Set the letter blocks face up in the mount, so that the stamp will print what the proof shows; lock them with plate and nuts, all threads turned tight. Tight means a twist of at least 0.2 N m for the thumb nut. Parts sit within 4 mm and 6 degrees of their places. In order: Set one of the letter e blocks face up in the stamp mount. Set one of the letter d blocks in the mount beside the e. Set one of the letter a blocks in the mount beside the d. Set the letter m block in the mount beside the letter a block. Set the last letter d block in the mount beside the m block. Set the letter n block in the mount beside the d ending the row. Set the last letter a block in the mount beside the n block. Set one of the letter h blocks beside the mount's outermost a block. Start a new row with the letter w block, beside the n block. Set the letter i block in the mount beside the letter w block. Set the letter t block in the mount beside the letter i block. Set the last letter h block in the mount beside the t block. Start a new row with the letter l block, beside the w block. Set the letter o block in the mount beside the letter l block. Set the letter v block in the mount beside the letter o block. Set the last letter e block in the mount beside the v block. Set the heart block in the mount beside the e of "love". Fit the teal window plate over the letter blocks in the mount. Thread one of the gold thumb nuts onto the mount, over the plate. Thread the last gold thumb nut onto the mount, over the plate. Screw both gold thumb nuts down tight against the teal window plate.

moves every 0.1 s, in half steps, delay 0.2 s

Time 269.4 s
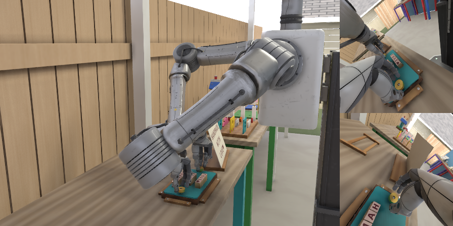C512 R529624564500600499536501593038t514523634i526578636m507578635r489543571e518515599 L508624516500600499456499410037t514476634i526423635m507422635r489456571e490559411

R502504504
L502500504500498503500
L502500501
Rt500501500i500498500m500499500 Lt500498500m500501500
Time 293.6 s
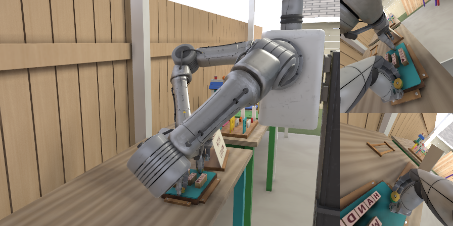C512 R529626564500600500512500599032t514526634i526574636m507574636r489544571e517516594 L508626515500600500480500402031t515473634i526426635m507426635r489457571e494561406

Rt501506500i500494500m500494500 Lt501496500i499505500m500505500
Rt500501499i499498499m500499499 Lt500499500i499500500m500505500
Rt501507498i499496498m500496498r500500499 Lt500495499i499503499m500502499
Rt501514496i498493498m499493497r500500497 Lt501488497i499507498m500504498r500500497
Rt502518495i499491498m499491497 Lt501488496
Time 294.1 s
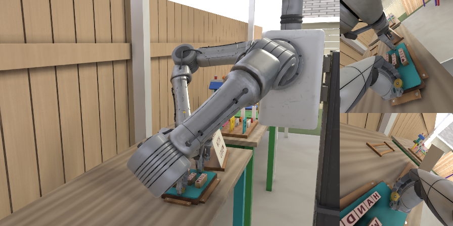C512 R529626564500600500512500599024t515529635i526569636m507570636r489544571e517516594 L508626516500600500480500402024t515470635i526429636m507431636r489457571e494561406

R504498501500502500500t501517495i499491497r500500497 L503498500500502500500t501489497m500505498r500500497
R504498501500520500500t501517495i499490497r500500497 L504498501500520500500t501489497i499508498m500506498r500500497
R504498501500544500500t501517495r500500497 L504498501500544500500t501488497r500500497
R503498503500576500500t501512497i498494498m500493497r500500497 L505498504500578500500t501486496i499509497m500507497r500500497e409406567
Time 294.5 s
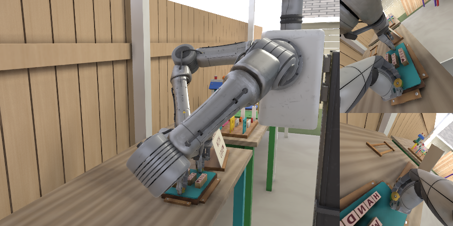C512 R529626564500600500514500599021t515531634i526568635m506569635r489544567e517516594 L508626516500600500478500402022t516468634i526430636m507431635r489457567e494560406

R503500503500604500500t501513497i498493498r500501497 L506498502498606499500t501486496i499509498r500499497e395388604
R503500503499620502500t501513497r500501497 L503498503498620499500t501484496m500508497r500499497
R504498501499624502500t501515496i499492498m500492497r500501497 L504498501498624499500t501483495i498509498
R503498500499622502500t501517495r500501498 L504496501498624499500t501483495r500499498
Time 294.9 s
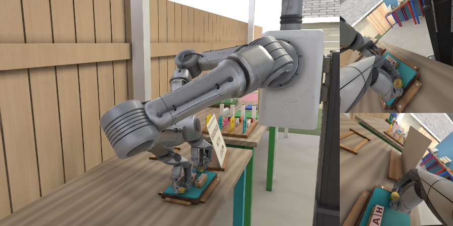C512 R529626564500600501576500566021t515531634i526568636m507569635r489545563e523523607 L508626516499600501420500440021t516468634i526431636m507432635r489456563e474540424

R503500500499622502500t501518495i498492498 L506496500498624499500t501483495
R503500500499622502500t501518495m499491497r500501499 L506498500497626500500t501483495r500499499
R503498500499620502500t501517495i498491497e582516588 L504498501497622500500t501483495r499498499
R503498500499600502500t501517495 L504498501496602502500t501483495
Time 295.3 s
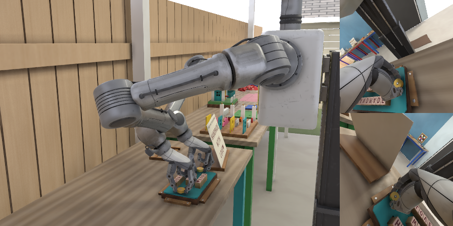C512 R529626564500600501599500484021t515531634i526568636m507569635r489546561e536530625 L508626516500600502403499524021t515468634i526431636m507432635r489455561e468536449

R503498500497572503500t501517495 L504498501497572500500t501483495
R501498498497538503500t501517495 L503498500499540502500t501483495
R501498498499514502500t501517495 L503498500499516502500t501483495
Rt500517495 Lt501483495
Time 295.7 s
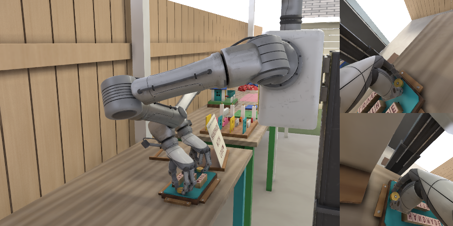C512 R529626564500600501577500436021t515531634i526567636m506569636r489546560e546531635 L508626516501600500428500569021t515468634i526431636m507432635r488453560e468535463

Rt500512497i499494498m500494497 Lt501483495
R501498498t500512497 Lt501483495
Rt500512497 Lt501483495
Rt500512497 Lt501483495
R500498497t499512497 Lt501483495
Rt499512497 Lt500483495
Rt499513497i499493498m500493498 Lt500483495
Rt500515496i499492498 Lt500483495
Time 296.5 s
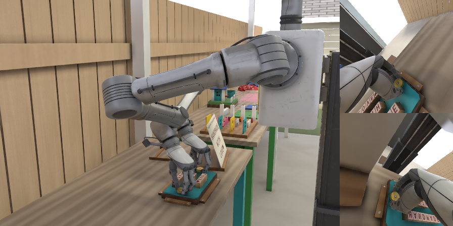C512 R529626564500600500575500434022t515531634i526568636m507569635r489546560e548531636 L508626516500600500430500572021t515468634i526430636m507432635r488453560e468535465

Rt500516495i498491497m500491497 Lt500483495
Rt500509498i499495499m500495498 Lt500491498i499505499m500504499
Rt500501500i500499500m500499500 Lt500499500i500501500m500501500
Rt500499500i500501500m500501500 Lt500501500i500499500m500499500
Rt500499500
Ri500501500m500501500 Lt500500499i500499500m500499500
Rt500499500i500501500m500501500 Lt500501500i500499500m500499500
Rt499496500i500505500m499505500 Lt499504500i500496500m500496500
Rt499493499i499510499m499507499r500498505 Lt499507500i499493499m500493500r500502505
Rt499495500i499507500m500505500r500497507 Lt499505500i499495499r500501505
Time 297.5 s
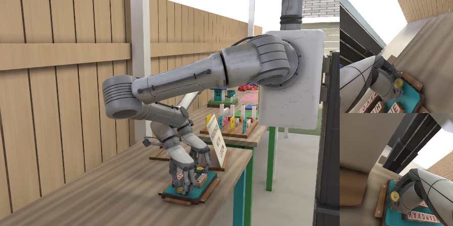C512 R529626564500600500575500434026t515529634i527571636m507572636r489546560e548531636 L508626516500600500430500572026t515471634i526428636m507429636r488453560e468535465

Rt500498500m500502500r500497507 Lr501501506
Ri500499500r500500506 Lr501501505
Rt500501500 Lr500501505
R501494498500490500500 L503494497500490500500r500502504
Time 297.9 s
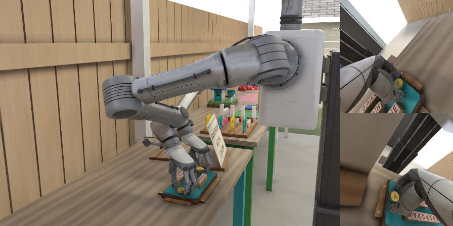C512 R529626564500600500575500434039t514523634i526578636m507578636r489543568e548531636 L508626516500600500430500572038t514477634i525422635m507423636r489455566e468535465

R503486497500468500500r500500501 L503486497500470500500
R503482497500440500500 L501482496502440501500e495490445
R501484496502408501500 L501486496502408501500e497492412
R501490496503386500500 L500492494501386498500e504500389
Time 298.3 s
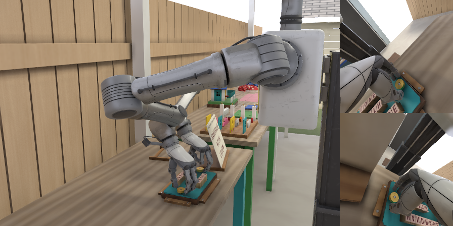C512 R529624564500600500584500446038t514524634i526577635m507578636r489544571e546531635 L508624516500600499421500561038t514477634i525422635m507423636r489457571e468535463

R501496496503376500500 L501496496501378498500e513508376
R503498497503374500500 L500498497503376500500
R504496498503376500500 L501498498503376500500
R503500500503376500500 L503500500503376500500
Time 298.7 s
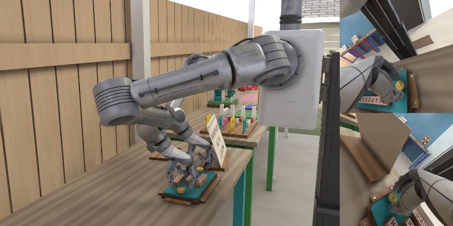C512 R529623564499600499597501523038t514524634i526577635m506578636r489544571e532526621 L508623516499600499401499486038t514477634i525422635m507423636r489457571e468534442

R502506501503380500500e452466415 L504506501503380500500
R502510501503390500500 L504510501503390500500
R502512501503414500500 L503512500504412501500
R502510501503442500500 L503510500503440503500
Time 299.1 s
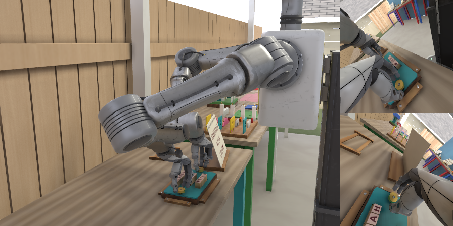C512 R529624564500600500538500592038t514524634i526577635m506578636r489544571e519518600 L508624516501600499454499411038t514477634i525422635m507423636r489457571e482547413

R503506503500472500500 L502506501503470503500
R503502503500490500500
hold
hold
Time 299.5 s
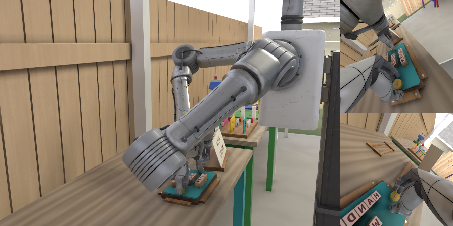C512 R529626564500600500512500599038t514524634i526577635m506578636r489544571e517517595 L508625515501600500480500402038t514477634i525422635m507423636r489457571e492558406

hold
hold
hold
hold
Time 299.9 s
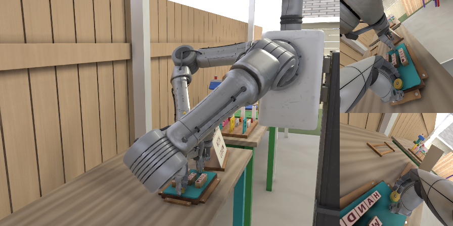C512 R529626564500600500512500599038t514524634i526577635m506578636r489544571e517517594 L508626515500600501480501402038t514477634i525422635m507423636r489457571e492558406

Rt500503500i500497500m500497500 Lt500497500i500502500m500503500
Rt501505500i500495500m500495500 Lt501495500i500504500m500506500
Rt501505500i500495500m500495500 Li500504500
Rt501504500i500495500m500494500 Lt501496500i500504500m500506500
Rt501504500i500495500m500494500 Lt501496500i500504500m500506499
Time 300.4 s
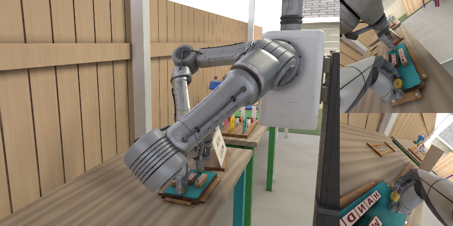C512 R529626564500600500512500599030t515527634i526574636m506574636r489544571e517517595 L508626515500600501479501402031t515473634i525425635m507427636r489457571e493558406

Rt501504500i500494500m500499500 Li500504500m500501499
Rt500499500i500499500m500498499 Lt500499500i500504500
Rt500506499i499497499m500496498 L503500500t500501500i500504500
Rt501511497i499494498m500493497r500500497 Lt500498500i500501500m500502500
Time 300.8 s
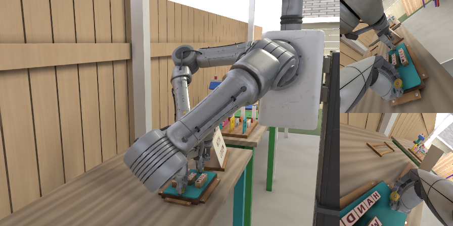C512 R529626564500600500512500599024t515530635i526569636m506571636r489544571e517517595 L508626516500600501479501402025t515470634i525429635m507429636r489457571e492558406

Rt501512497i499493498 Lt501491498i500503499m499505499r500499498
Rt501512497i499492498m500492498r500500497 Lt501485496i499506498m499508497r500500497
Rt501512497r500500497 Lt501485496i499507498r500500497
R504498501500508500500t501512497r500500497 L503498503499508502500t501486496i499507498m500509497r500500497
R504498501499528502500t501514496i498492498m500491497r500500497 L503498503497530500500t501486496r500500497
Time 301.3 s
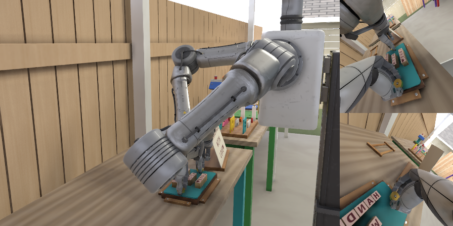C512 R529626564500600500512500599022t515532634i526569636m507570635r489544568e517517594 L508626515500600501479501402022t515469634i526431635m507430635r489456569e493558406

R503500503499556502500t501515496r500501497 L505498504498556499500t501486496r500500497
R503500503499586502500t501515495i498491497r500501497 L505498504498586499500t501484496r500499497e405392587
R503498503498608499500t501516495r500501497 L505498504498608499500t501483495i499506498r500499497
R505500504497616500500t501516495i498491497m500491496r500501498 L503498503498616499500t501482495r500499497e421410635
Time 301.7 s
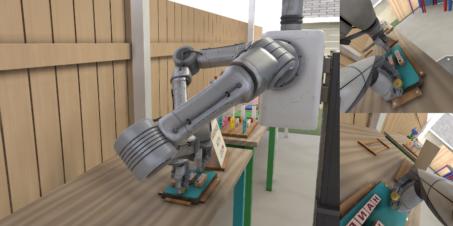C512 R529626564499600500539500592021t515532634i526569636m507569636r489544563e520521601 L508626516500600500453500412021t515469634i526432635m507431635r489456565e480545415

R506500502497618500500t501517495 L505498504498618499500t501483495r500499497
R504498501499620502500t501517495r500502499 L506498502498622499500t501483495
R503498500499622502500t501517495m499492497 L506498502498624499500t501483495r500499499
R504498501499622502500t501518495e576522586 L507498504497626497500t501483495r500499499e490498635
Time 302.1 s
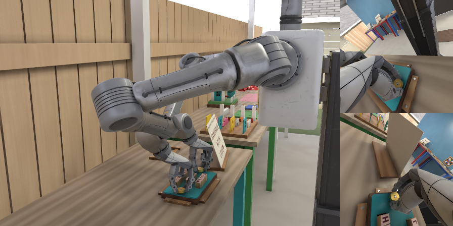C512 R529626564500600500594500533021t515531634i526568635m507568635r489546561e530528618 L508626515499600500404499474021t515469634i526432635m507431635r489455561e468533441

R504498501497616500500t501518495 L507498504496620499500t501483495e497494631
R504498501497594500500t501518495 L507498504497596500500t501483495
R504498501499564502500t501517495 L506498502499566502500t501483495
R503498500499532502500t501517495 L506498502500534500500t500483495
